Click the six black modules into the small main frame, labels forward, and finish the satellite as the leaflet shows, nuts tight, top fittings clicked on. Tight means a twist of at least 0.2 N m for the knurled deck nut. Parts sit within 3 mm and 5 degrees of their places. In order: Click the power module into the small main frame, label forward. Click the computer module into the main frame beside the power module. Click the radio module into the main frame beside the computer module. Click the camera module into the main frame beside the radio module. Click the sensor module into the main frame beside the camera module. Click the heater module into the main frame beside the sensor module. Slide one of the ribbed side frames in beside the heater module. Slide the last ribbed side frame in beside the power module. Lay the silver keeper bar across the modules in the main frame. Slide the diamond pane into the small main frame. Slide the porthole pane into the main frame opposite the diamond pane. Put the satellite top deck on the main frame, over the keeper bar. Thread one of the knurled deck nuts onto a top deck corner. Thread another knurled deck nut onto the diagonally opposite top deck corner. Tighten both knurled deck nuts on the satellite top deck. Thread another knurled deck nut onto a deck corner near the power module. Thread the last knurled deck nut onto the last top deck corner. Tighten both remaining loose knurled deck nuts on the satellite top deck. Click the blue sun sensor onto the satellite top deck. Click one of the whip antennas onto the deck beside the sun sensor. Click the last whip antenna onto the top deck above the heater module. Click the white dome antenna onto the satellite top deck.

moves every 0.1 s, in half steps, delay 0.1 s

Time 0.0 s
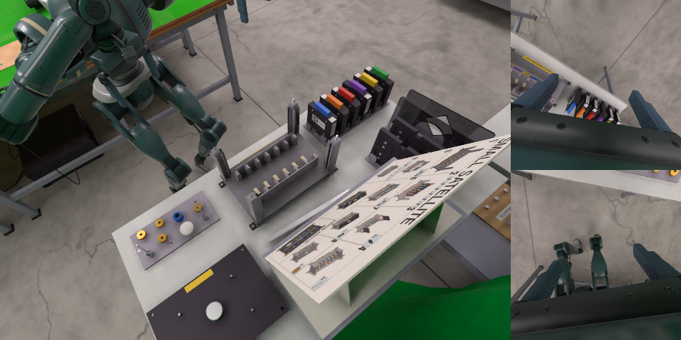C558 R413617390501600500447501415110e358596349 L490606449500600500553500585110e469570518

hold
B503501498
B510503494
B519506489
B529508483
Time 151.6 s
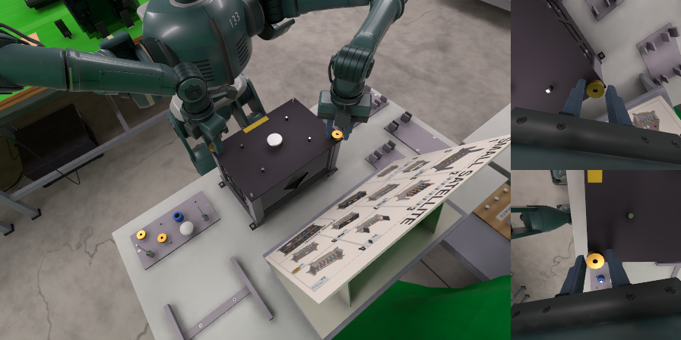C558 R458645360500600500575500434033e396554336 L538646363500600500598500479032e571591430

R500500500500454500500 L500500500500454500500e498490500
R498500500500426500500 L500498500500426500500
R500502500500404500500 L500498500500406500500
R500502500500396500500e494528477 L500502500500396500500
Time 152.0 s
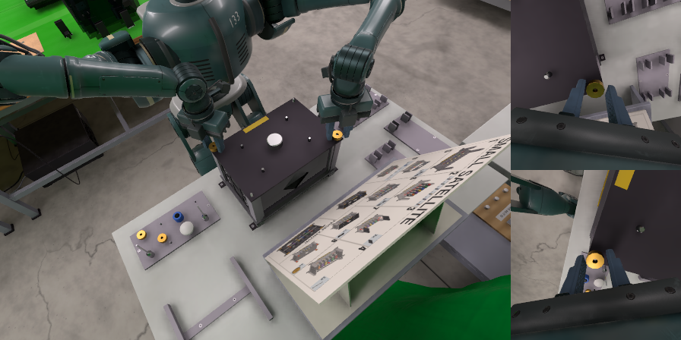C558 R458645360500600500595500469033e395557333 L538646363500600500598500519032e571590430

R500500500500394500500 L500500500500394500500
R500500500500394500500 L498500500500392500500e498484504
R500500500500394498500 L500500500500392500500
R500500498500392498500e495524486 L500500500500394500500
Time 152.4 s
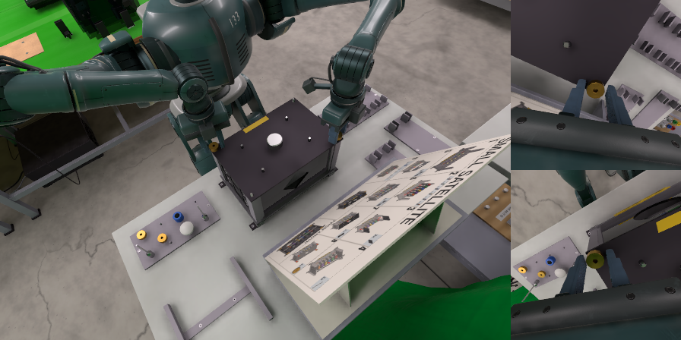C558 R458646360501600500584499554033e394565327 L538646363500600500548500588032e570587430

R498500500500392500500 L500500500500394500500
R500500500498394500500 L500500500500392500500
R500500500500394500500 L500500500500392500500e496484502
R500500500500392500500 L500500500500392500500
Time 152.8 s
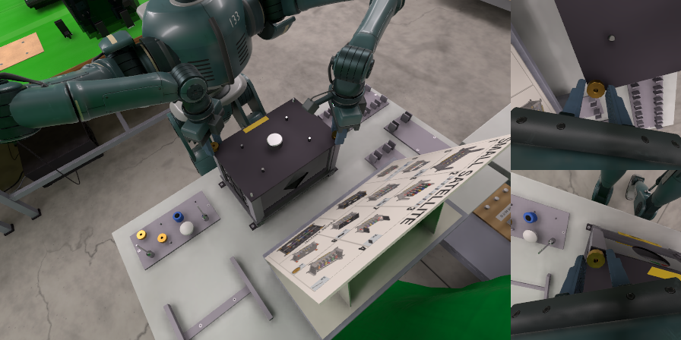C558 R458645360500600500522500598033e394570324 L538646363500600500471500596032e570585430

R500500500500392500500e499518492 L500498500500394500500
R500500500500394500500 L498500500500394500500
R500500500500394500500 L500500500500394500500e494482502
R500500500500394500500 L500500500500394500500
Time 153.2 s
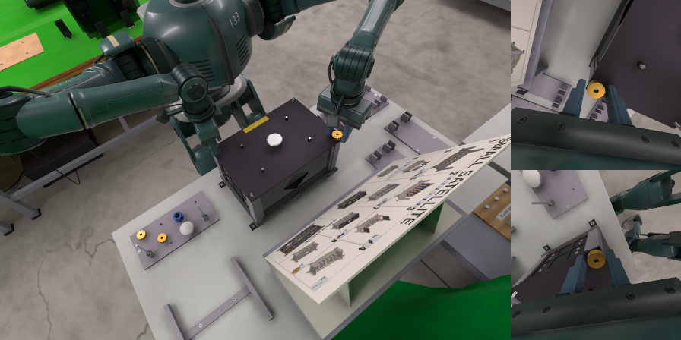C558 R458645360501600500446500584033e394574322 L538646363500600500412500548032e569582430

R500502500500392500500e501516492 L500498500500392500500
R500502500500392500500 L500500500500392500500
R500500500500392500500 L500500500500392500500
R500500500500394500500e499516492 L500500500500394500500
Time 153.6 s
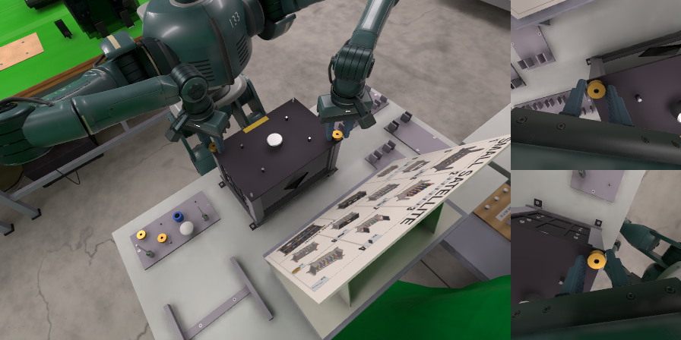C558 R458646360501600500405501531033e394577321 L538646363500600500402500481032e568579431

R500500500500394500500 L500500500500394500500
R500500500500394500500 L500500500500394500500e488476499
R498500500500392500500 L500500500502392500500
R500500500500392500500e500514494 L500498500500392500500
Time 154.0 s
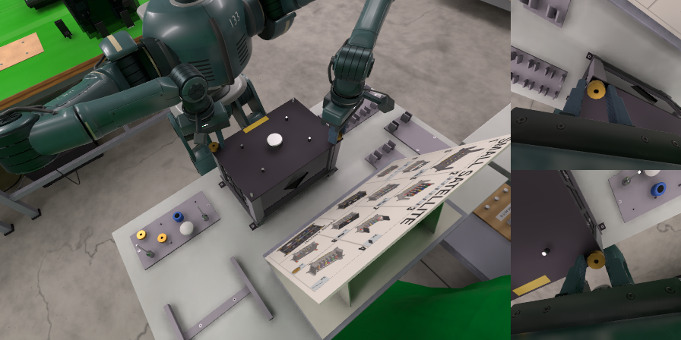C558 R458646360501600500411501455033e394581319 L538646363500600500444500417032e566575431

R500500500500392500500 L500500500500392500500
R500500500500394500500e502512496 L500500500500394500500
R500500500500396500500 L500500500502396500500
R500500500500416500500 L500500500500416500500
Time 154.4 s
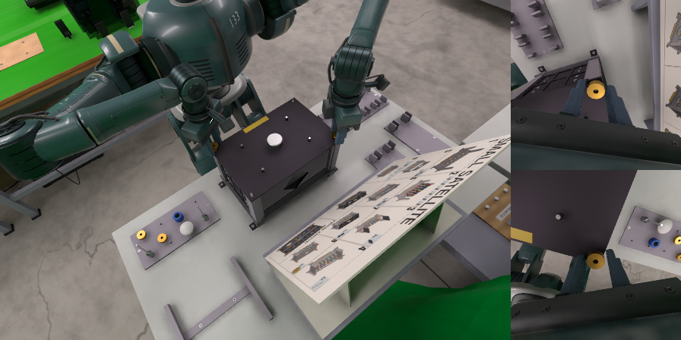C558 R458645360501600500477501403033e394585318 L538646363500600500527500404032e563570430

R500500500500438500500 L500500500500438500500
R500500500500466500500 L500500500500466500500
hold
hold
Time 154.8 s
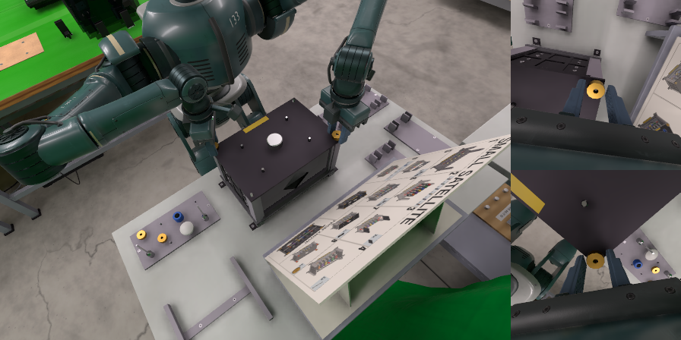C558 R458645360501600500507500400033e395587317 L538646363500600500554500416032e562568430

R500500500500500500468 L500500500500500500468
hold
hold
hold
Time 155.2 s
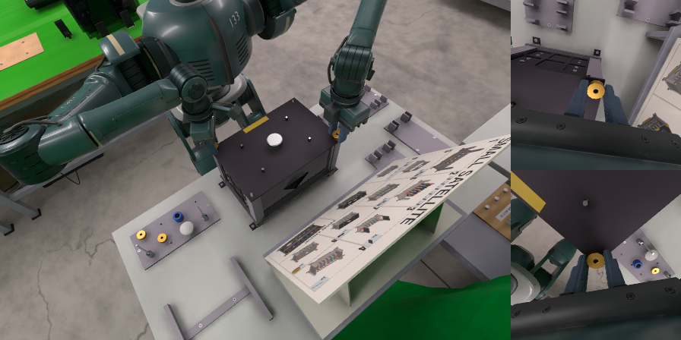C558 R458645360501600501507500400025e395587317 L538646363500600500554500416025e562568430

R500500500500504500500 L500500500500504500500
R500500500500522500500e500488504 L500500500500522500500
R500500500500546500500 L500500500500546500500
R500500500500574502500 L500500500500574500500
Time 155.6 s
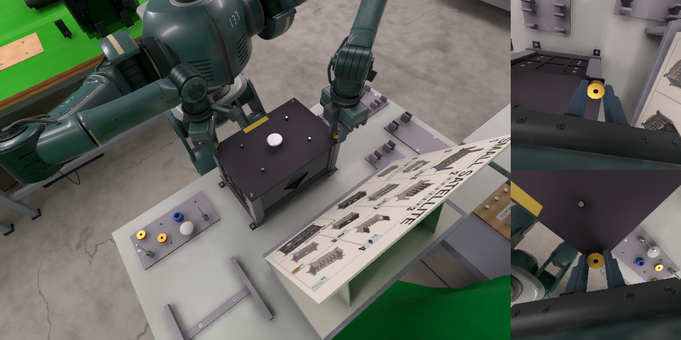C558 R458645360501600501496501400025e395586318 L538646363500600500545500411024e562568430

R500500500500594502500 L500500500500596500500
R500500500500604500500e498482506 L500500500500604500500e510518501
R500500500500608500500 L500500500500606500500
R500500500500608500500 L500500500500608500500
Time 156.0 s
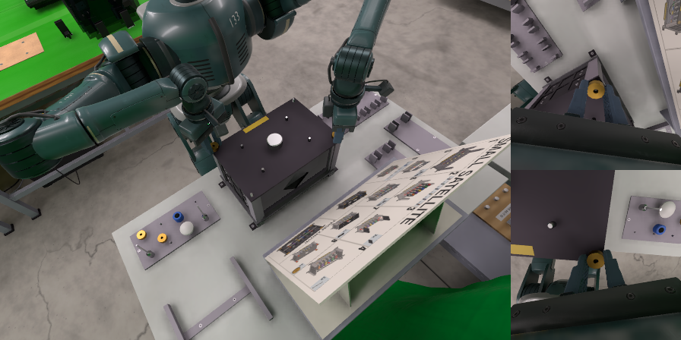C558 R458646360501600501426501433025e394582319 L538646363500600500468500405024e565573430

R500500500500606500500e499482508 L500500500500608500500
R500500500500606500500 L500500500500606500500
R500500500500606500500 L500500500500606500500e506514500
R500500500500608500500 L500500502500608500500
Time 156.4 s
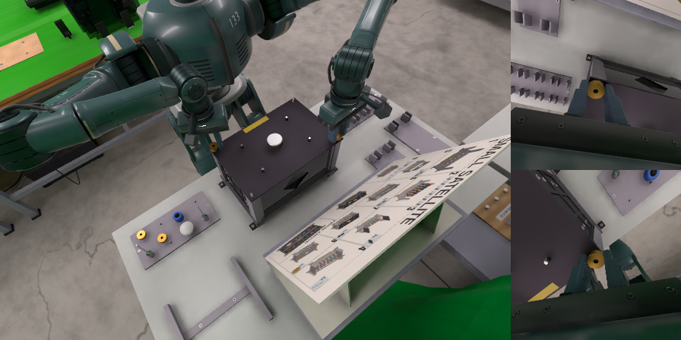C558 R458646360501600500400501504025e394579320 L538646363500600500411500455024e567578430

R500500500500608500500e501478510 L500500502500608500500
R500500500500608500500 L500500502500606500500
R500500500500608500500 L500500502500608500500
R500498500500608500500e501480508 L502500502500608500500e506512502
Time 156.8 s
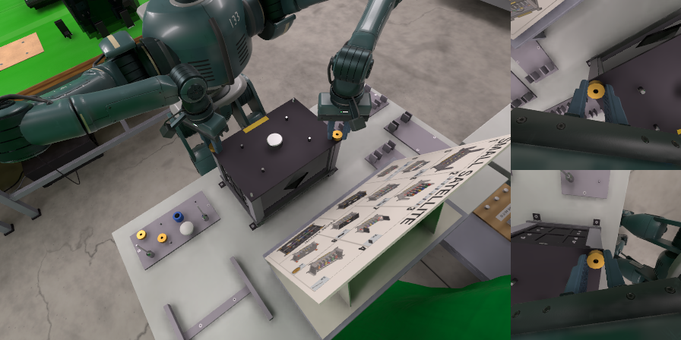C558 R458646360501600500432501574025e394575322 L538646363500600500405500532024e569581430

R500498500500606500500 L502500502500608500500
R500498500502606500500e499476514 L502498502500608500500
R500498500502608500500 L502498500500608500500
R500498500500608502500 L502498500500606500500e504510502
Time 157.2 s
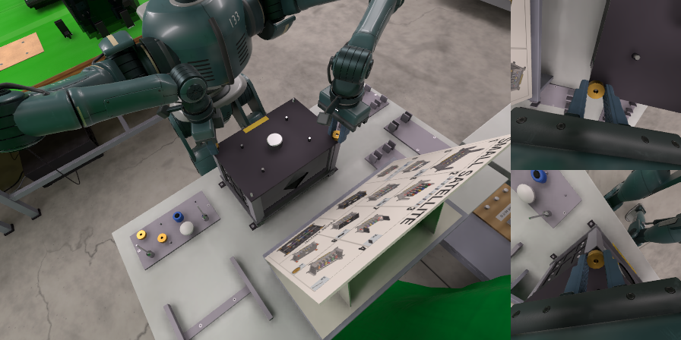C558 R457646360501600500504500600025e394570324 L538646363500600500456500590024e570584430

R500498500500606502500 L502498500500606500500
R502498500500608500500e501476512 L502498500500608500500
R502498500500608500500 L502498500500608500500
R502498500500606500500e501472516 L502498500500606500500
